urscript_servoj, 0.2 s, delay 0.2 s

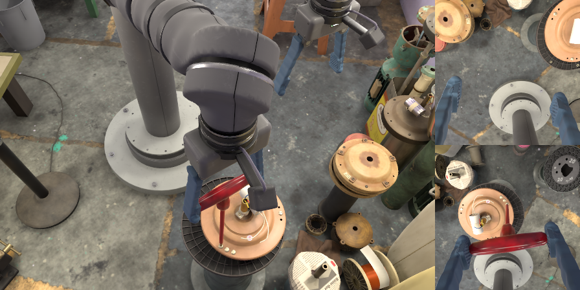R joints 50 -13 21 61 24 -135 46, 659 -231 829, 1 -2 -100, -13 -99 1, 103. L joints 53 16 -58 81 95 -127 83, 562 73 807, 0 0 -100, -23 -97 0, 124. Camera 833 -390 1316, -42 35 -83, 64 77 0
servoj([0.8800, -0.2212, 0.3668, 1.0693, 0.4258, -2.3566, 0.7981]) # right
rq_move(44) # right
servoj([0.9188, 0.2723, -1.0059, 1.4181, 1.6662, -2.2080, 1.4399]) # left
rq_move(0) # left

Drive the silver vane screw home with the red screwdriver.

servoj([0.9194, -0.2851, 0.5283, 1.0513, 0.2215, -2.2811, 1.4834]) # right
rq_move(63) # right
servoj([0.9188, 0.2719, -1.0055, 1.4170, 1.6658, -2.2074, 1.4387]) # left
